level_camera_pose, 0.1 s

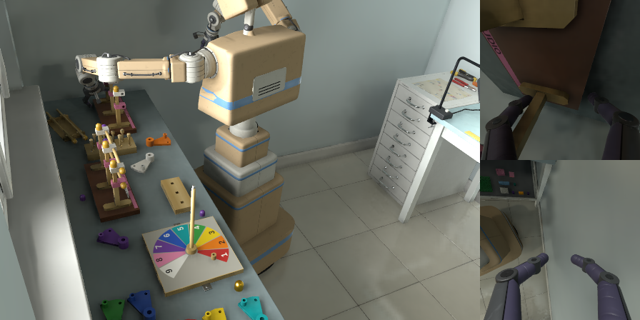R -105 869 2065, -25 93 27, -30 -34 89, 35, tips 0 -27 146, 0 25 146. L -552 1015 1806, 5 82 58, -86 33 -39, 90, tips 0 53 146, 0 -53 147. Base. Camera 1051, 5 58 81, 100 -9 0
R474717766475593527470466589035t500500500i500500500 L362754701505582558414533461090t500500500i500500500 B500500500

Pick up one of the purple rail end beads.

L362754701505582557414532461076t500494500i500510500
